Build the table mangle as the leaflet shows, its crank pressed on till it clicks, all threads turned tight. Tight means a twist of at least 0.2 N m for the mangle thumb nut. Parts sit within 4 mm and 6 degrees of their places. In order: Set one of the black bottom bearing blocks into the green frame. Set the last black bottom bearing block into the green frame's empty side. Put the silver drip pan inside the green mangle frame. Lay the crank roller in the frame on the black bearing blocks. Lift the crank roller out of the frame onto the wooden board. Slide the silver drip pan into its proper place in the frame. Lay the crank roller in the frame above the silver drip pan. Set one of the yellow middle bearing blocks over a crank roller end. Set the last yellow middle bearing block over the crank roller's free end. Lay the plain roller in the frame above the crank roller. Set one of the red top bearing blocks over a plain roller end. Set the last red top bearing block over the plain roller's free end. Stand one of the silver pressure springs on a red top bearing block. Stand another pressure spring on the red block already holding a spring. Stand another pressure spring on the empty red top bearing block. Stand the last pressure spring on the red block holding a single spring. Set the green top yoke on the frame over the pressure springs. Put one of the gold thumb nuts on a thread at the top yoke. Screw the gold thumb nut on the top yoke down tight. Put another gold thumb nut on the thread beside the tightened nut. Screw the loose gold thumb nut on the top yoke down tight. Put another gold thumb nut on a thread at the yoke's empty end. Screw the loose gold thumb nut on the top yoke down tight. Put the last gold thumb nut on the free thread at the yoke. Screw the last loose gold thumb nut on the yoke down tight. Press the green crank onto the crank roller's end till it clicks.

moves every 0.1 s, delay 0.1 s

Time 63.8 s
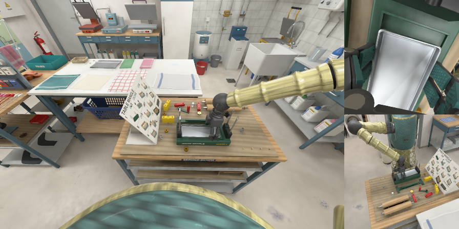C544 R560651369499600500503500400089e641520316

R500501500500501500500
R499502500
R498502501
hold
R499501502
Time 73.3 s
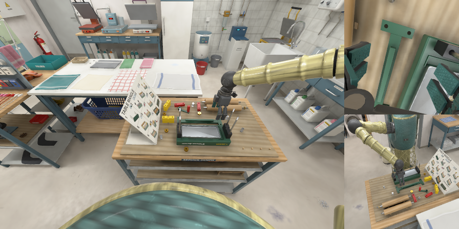C544 R575637399499600499500499400104e641519316

R534497539e502514507
R537497535e503513505
R540497531e504513503
R542496528e505512501
R544496526e505512501
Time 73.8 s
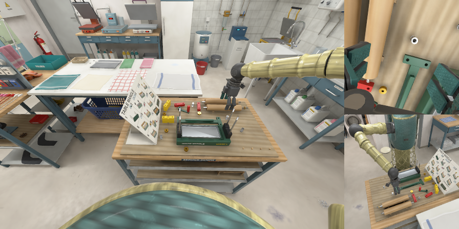C544 R595635418500600499500499400104e642527319

R545496525501501499500e505513502
R544498523
R540503521501500499500
R533510517
R520516510
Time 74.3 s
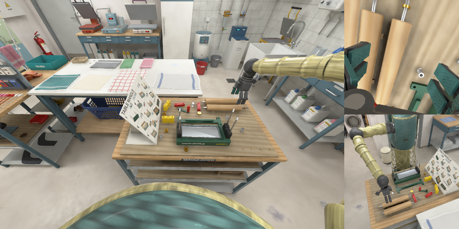C544 R617635432500600499500499400104e644534321

R508517504
R501510501
hold
hold
hold
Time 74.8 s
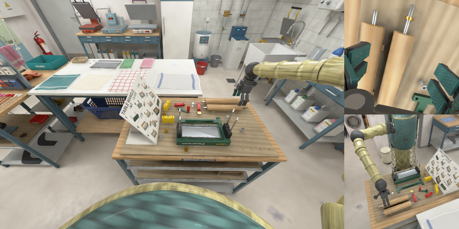C544 R621640434500600500500500400104e643538323

hold
R499500500500500500460
R499500499500500500460
R499500499500500500462
hold
hold
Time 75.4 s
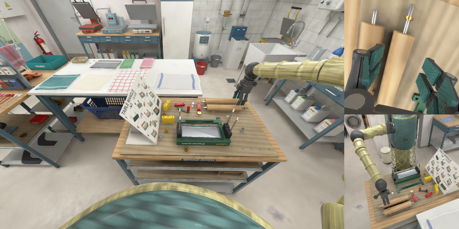C544 R621641433500600500500500400062e643538323

hold
R496503500
R490509500
R482517501e496508506
R476523501
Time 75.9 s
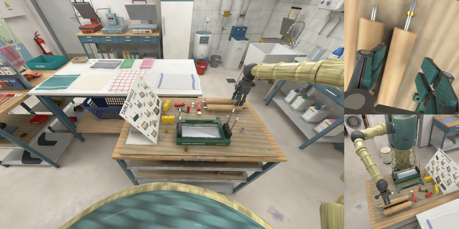C544 R618643434500600500500500400063e643539324

R474526500
R476523500
R479519500
R482516500
R484514500
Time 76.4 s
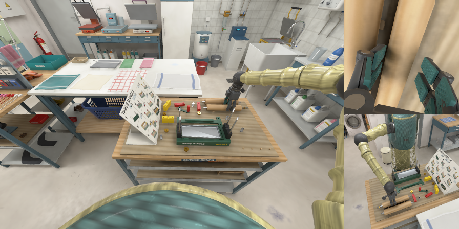C544 R606656433501600500500500400063e638543330

R486513500
R490509500e497506504
R495504500e501506501
Re501502500
hold
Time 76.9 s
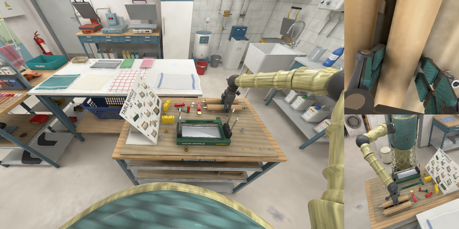C544 R601661433500600500500500400063e635546332

R500499500
R500499500500500500467
hold
hold
hold
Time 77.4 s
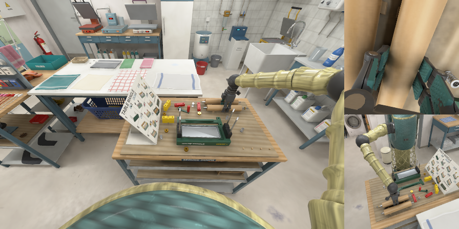C544 R601660434500600500500500400049e635546332

hold
hold
R500490497
R500477495
R496460491500501500500
R488449485e506470485
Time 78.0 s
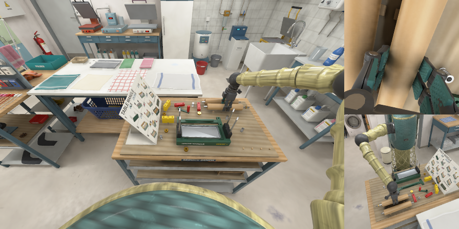C545 R601655432500600500500500400049e636543330

R478450477
R472458470
R469463466
R469464465e505472480
R468464465
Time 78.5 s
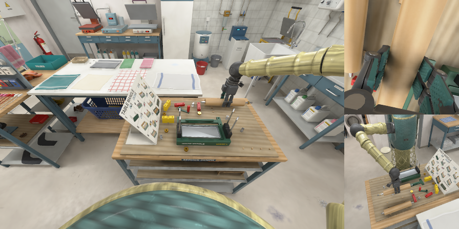C544 R589633418501600500499500400049e639526321

R468464465
R468463465
R468463464e501475481
R469463464
R469464465
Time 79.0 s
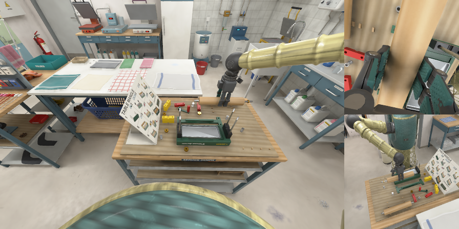C544 R574615399501600500499500400049e640511310

R468465465
R468465465e496478482
R468468464e497481483
R468475463
R470495466
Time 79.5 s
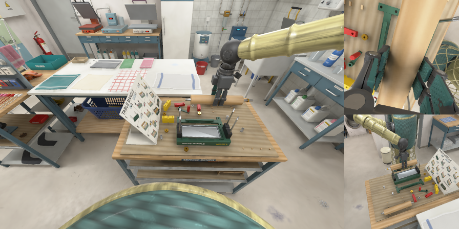C544 R558598380501600500499500400049e638498301

R473515471
R483532481e495505512
R492541491e497512517
R497545497e497515520
R499544499e496516520
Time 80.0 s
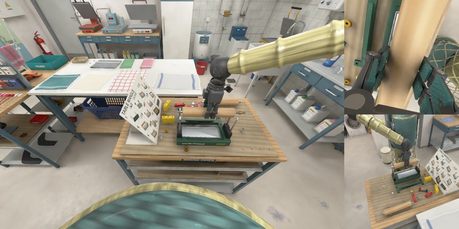C544 R549612368501600499499499400049e634497303

R499543499e495516520
R499542499e494516519
R500534499
R500523499
R500510499
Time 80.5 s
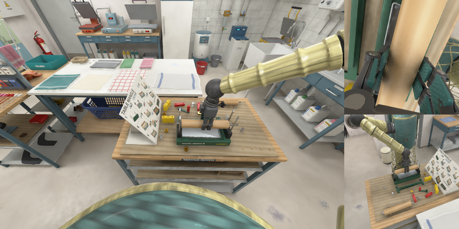C545 R549634368500600499499499400049e631505314

hold
R499497500
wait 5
R500498500
hold
hold
hold
R501500500501499501500
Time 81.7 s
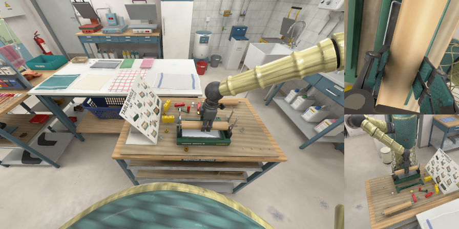C544 R549636368500600499499499400049e630506316

R502502500
R502503500
R500503500500499500500
R499503500
R499504499
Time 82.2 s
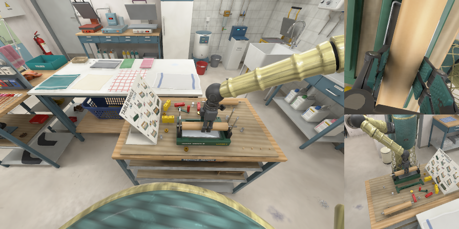C544 R549638369499600500501500400049e631507316

R499504499
R499503500
R500503500
R500503500e501503502
R500503499e500505503
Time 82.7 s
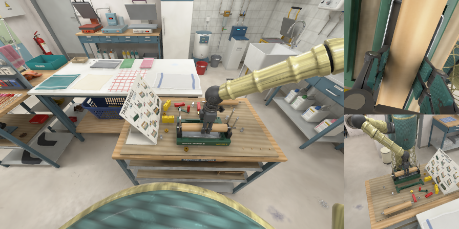C544 R550641369500600500501500400049e630508317

R500501500e500503502
R500501499e498501502
Re498501502
R500498500
hold
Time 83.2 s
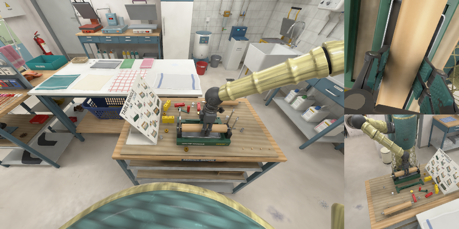C544 R549642369499600500501500400049e631510318

hold
hold
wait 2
R499500499500500499521
hold
hold
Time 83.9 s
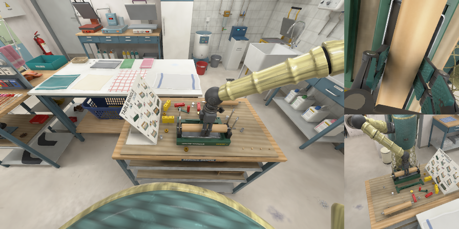C544 R549643369500600500501500400063e630510318

hold
hold
hold
R499500500500500500460
hold
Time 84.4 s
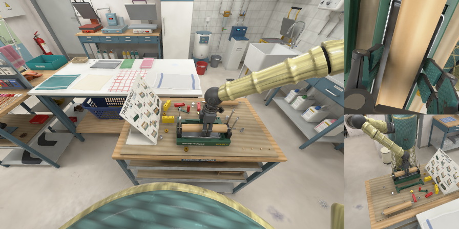C544 R549643369500600500501500400070e630509318

hold
hold
hold
hold
R500488500
R500475500
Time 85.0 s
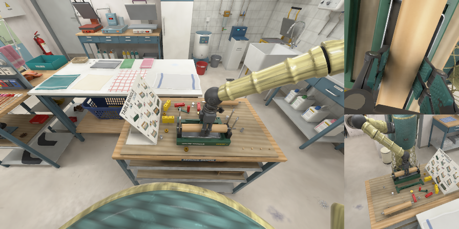C544 R549642368500600500501500400049e630509318

R499459499e508484480
R498447499e510482476
R499441500e509479473
R500441500e507480474
R501443502e507482475
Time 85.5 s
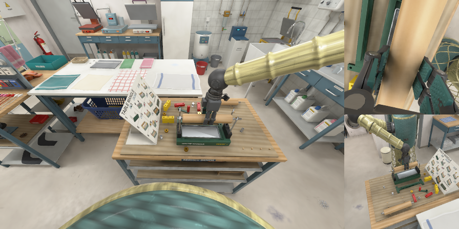C544 R549618368500600500501500400049e633501308

R505445507e506485477
R514456518e507494484
R523471529
R530494537
R532513538
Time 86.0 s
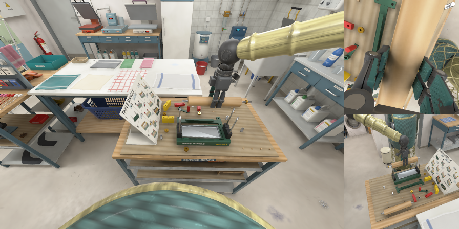C544 R556597378500600500501500400049e638496299

R531525537e507523517
R530528537
R530529536
R529529536
R529528536e502526519
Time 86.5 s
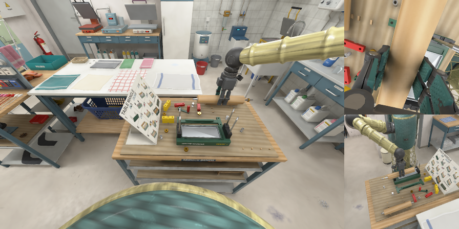C544 R573612398500600499501499400049e640507307

R529529536
R530529536
R530529536
R530528536
R529528535e497530520
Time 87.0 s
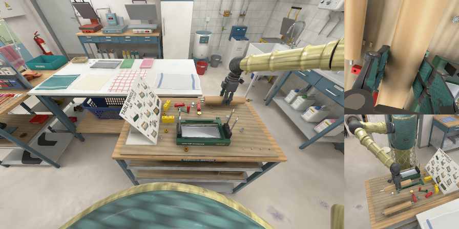C544 R588628418500600499501499400049e639521318

R526531533e497532519
R523535529
R517538521
R511538514
R505532507501501499500
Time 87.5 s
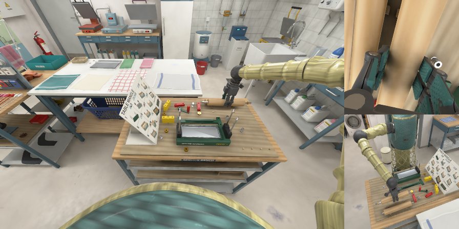C545 R600647433500600499501499400049e636537328

R501523503e499516506
R499511501e501510502
Re501503500
R499497499
hold
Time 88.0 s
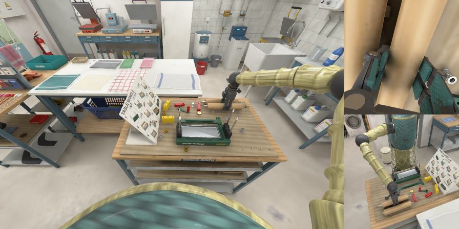C544 R601657435500600500500500400049e635545331

hold
hold
R500498500
R500500499
R499502499
R499503500
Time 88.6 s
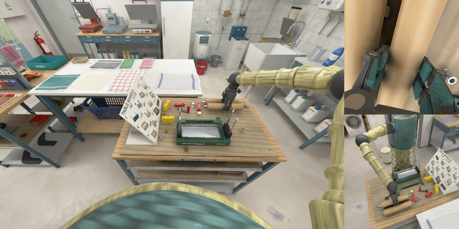C544 R601657434500600500500500400049e635545332

R499503500
R499503499
R499502499
R499500500
hold
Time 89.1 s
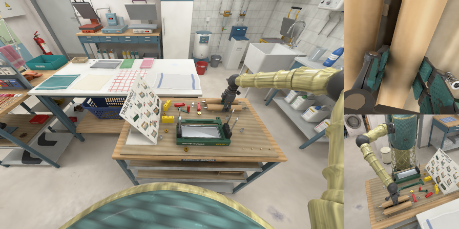C544 R601660434501600500500500400049e635546332

hold
hold
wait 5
R499499500500500500510
R499499500500500500508
hold
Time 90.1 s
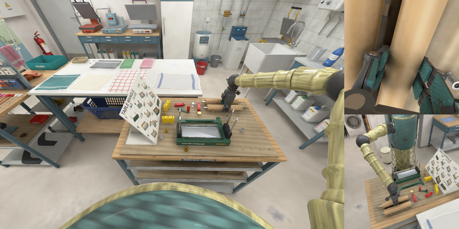C544 R601660435501600500501500400051e635546333

R500500499
hold
hold
hold
R499488500
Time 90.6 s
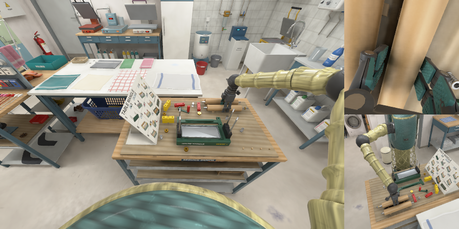C544 R601660435501600500501500400057e635546333

R498476497
R492466488
R484465476
R475473465e511471479
R470484457e511475480
